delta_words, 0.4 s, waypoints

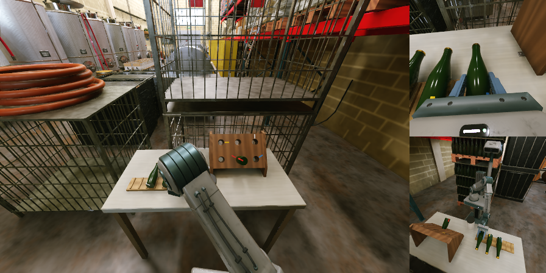R -131 674 592, -2 58 82, 100 0 2, 50. Base. Camera 1522, 0 55 84, 100 0 0

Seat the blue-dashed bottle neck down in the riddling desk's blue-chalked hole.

R right 5 up 78 near 10 tipnear 3 ccw 1 tipleft 1 close 15 B500500500
